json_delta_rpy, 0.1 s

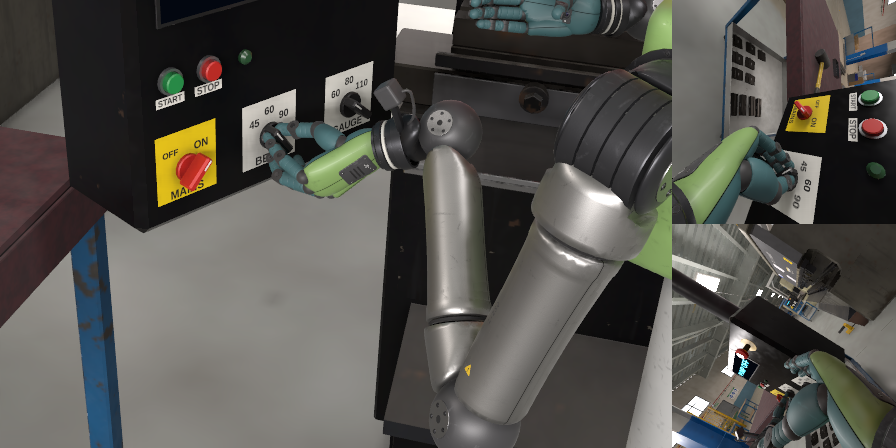R 403 -122 1190, -10 98 15, 99 10 -2, 96, tips 15 -12 123, 21 106 124, 4 106 125, -13 107 122, -28 104 102. L 519 198 1062, 100 -4 2, -4 -75 66, 5, tips 14 -35 124, 22 -54 126, 3 -56 125, -13 -57 122, -28 -51 109. Camera -354 1070 1686, 57 -64 -52, -73 -68 4

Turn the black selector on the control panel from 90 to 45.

{"left": {"position": {"x": -0.1, "y": -0.1, "z": -0.9}, "rotation": {"roll": -3.1, "pitch": 0.6, "yaw": 0.0}, "grip": 0.00, "thumb": {"thumb_x": 1.0, "thumb_y": 0.3, "thumb_z": 0.9}, "index": {"index_x": 0.2, "index_y": 1.5, "index_z": -1.2}}}
